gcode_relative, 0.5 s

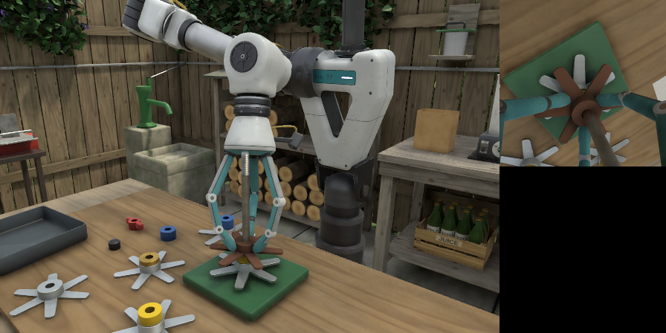R 496 121 79, 22 15 -96, 79 55 27, 33, tips 0 -23 198, 19 13 199, -18 13 199. Base. Camera 873 512 376, -67 -68 -29, -71 70 -1

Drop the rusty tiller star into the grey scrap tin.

G91 G1 X-0.1 Y0.1 Z107.1 A0.0 B0.0 C0.0 S17.5
M100 (thumb) 0.0 0.9 -1.1
M100 (index) -1.0 -1.1 -1.2
M100 (middle) 1.0 -2.3 -0.7
